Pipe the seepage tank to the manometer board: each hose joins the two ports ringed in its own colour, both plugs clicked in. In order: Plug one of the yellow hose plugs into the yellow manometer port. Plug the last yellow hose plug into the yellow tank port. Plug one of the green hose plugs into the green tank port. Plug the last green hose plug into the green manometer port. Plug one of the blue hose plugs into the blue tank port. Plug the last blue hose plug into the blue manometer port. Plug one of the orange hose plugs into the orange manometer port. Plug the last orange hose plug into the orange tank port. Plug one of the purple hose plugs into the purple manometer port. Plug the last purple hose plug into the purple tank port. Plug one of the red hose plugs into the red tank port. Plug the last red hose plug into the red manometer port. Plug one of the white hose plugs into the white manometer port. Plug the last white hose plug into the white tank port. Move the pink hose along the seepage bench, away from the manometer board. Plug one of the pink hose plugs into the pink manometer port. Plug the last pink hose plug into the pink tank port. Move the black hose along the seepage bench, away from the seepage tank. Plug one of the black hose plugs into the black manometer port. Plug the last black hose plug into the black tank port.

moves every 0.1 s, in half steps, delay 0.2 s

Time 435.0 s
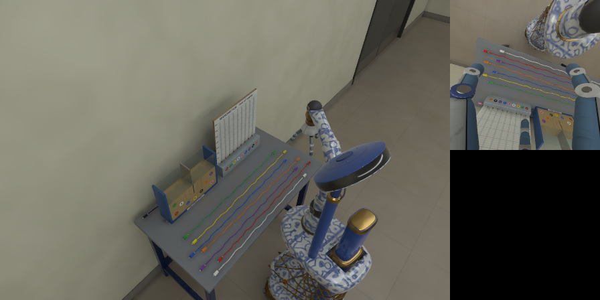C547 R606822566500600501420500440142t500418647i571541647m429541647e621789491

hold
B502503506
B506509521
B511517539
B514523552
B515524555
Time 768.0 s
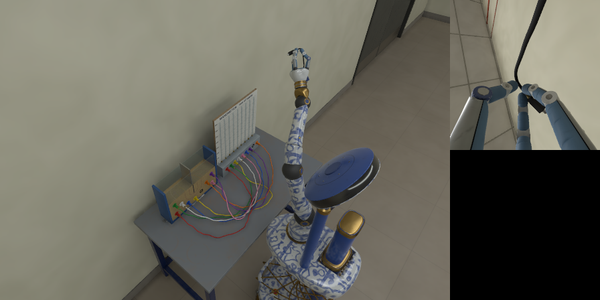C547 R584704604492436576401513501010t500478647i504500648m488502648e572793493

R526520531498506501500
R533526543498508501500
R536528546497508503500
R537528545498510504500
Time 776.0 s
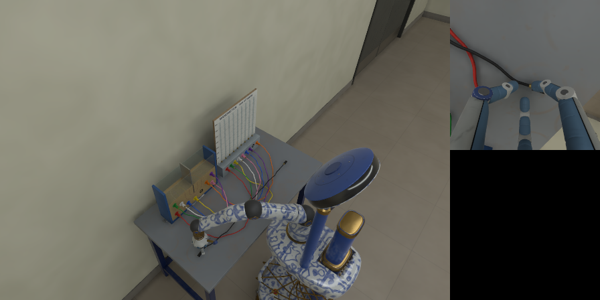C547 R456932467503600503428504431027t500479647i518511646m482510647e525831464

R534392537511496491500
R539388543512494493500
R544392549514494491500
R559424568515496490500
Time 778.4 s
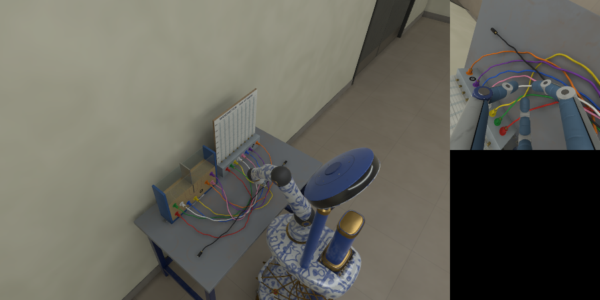C547 R552908575527581552454558433027t500479647i519511646m481511647e556800490

R583512603506498492500
R582514601506498492500
R575516596506498492500
R566528585505500493500
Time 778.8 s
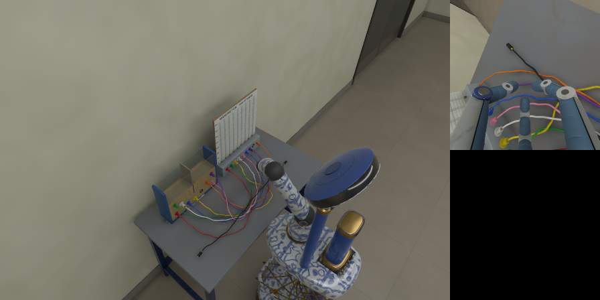C547 R568910594531578555457563435027t500479647i519511646m481511647e552804500

R556538576503502495500
R542546559502502496500
R531548547
R522544536
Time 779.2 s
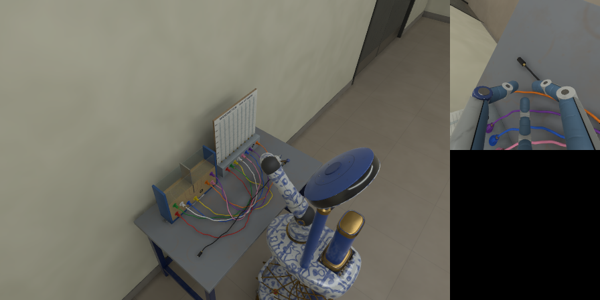C547 R581916612535575556459566437027t500479647i519511646m481511647e550812516

R517534527500500500500
R510518515
hold
hold
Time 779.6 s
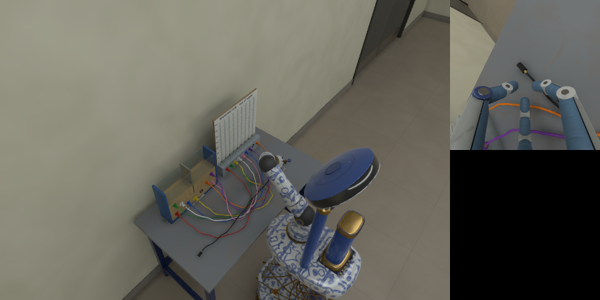C547 R586925618536575556460567437027t500479647i519511646m481511647e548821526

R500500500
hold
hold
R500500500
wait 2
R513514515500504500500
R525528534500508500500
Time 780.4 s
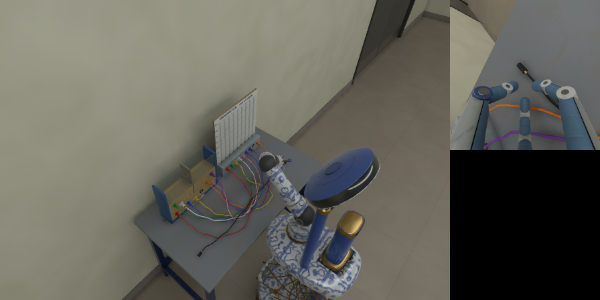C547 R586925619536574556460567437027t500479647i519511646m481511647e548822527

R530536542500510500500
R532536541500510500500
R526536531500508500500
R518536521500506500500
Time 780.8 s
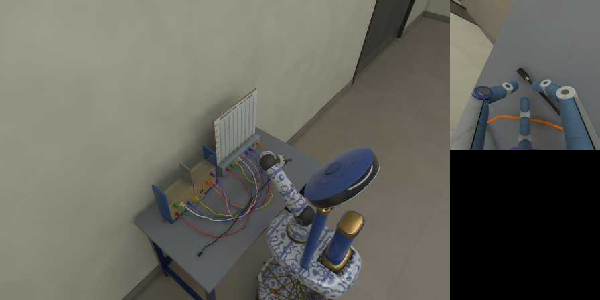C547 R591931626540574554456567440027t500479647i519511646m481511647e551829537

R509532511
R504526505
R501516502
hold
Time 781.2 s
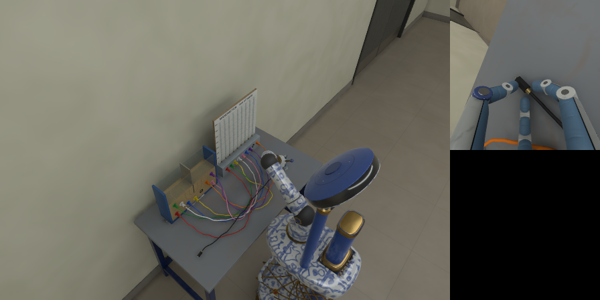C547 R594937630542575552454567441027t500479647i519510646m481510646e552834541

Ri501505502m499506502
Ri501506503m498507503
Rt500502500i488497501m511497501
Ri484497499m516496498
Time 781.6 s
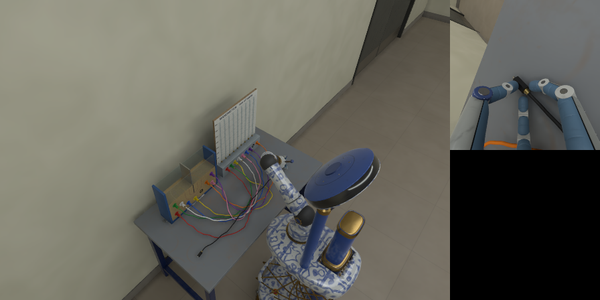C547 R594938630541574553454567441023t500479647i517506645m483506645e551835541

Ri482500498m515497497
Rt500502500i479500494m511499497
Rt500503499i477500490
Ri478501490m512499495
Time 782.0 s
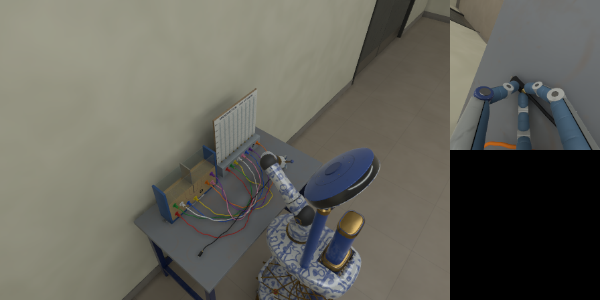C547 R594939630541574552454567441011t500480647i509502646m489502646e551836542

Rt500503498i480501490m514500494
hold
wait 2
R498486501500496500500
R495466504501490502500
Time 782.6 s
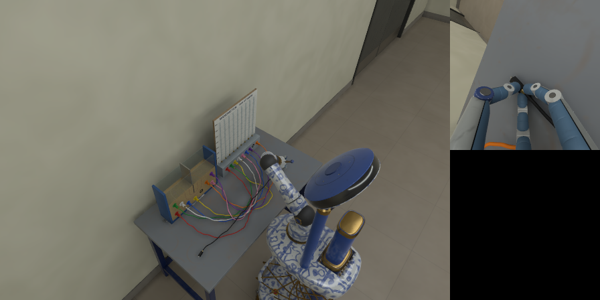C547 R595939630542574552454567442009t500482646i507501647m488501647e551836542

R490452503501478502500t500498501
R484448506500466503500
R480456507500458503500m516498493
R479466509500458503500
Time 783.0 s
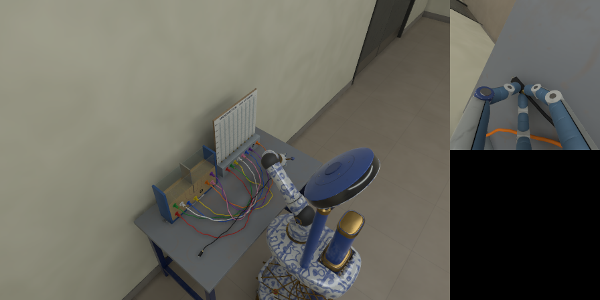C547 R593932630535574557461567437009t500482646i505503647m487503647e553831539

R476476509501458502500
R474482509501456502500e526480499
R471486512500456500500e532482504
R469486516500456500500e532488510
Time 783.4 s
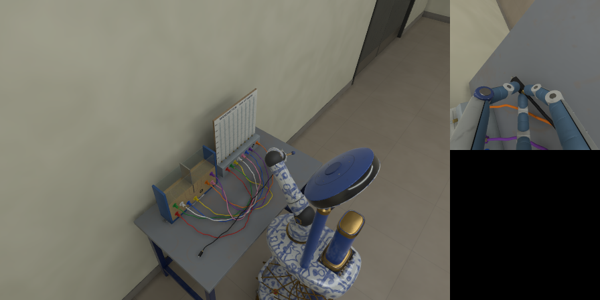C547 R587925633514575565481567428010t500481646i505503647m487503647e557823536

R464488519500458500500
R460488523502458499500
R456488526503456497500
R453488528503456497500
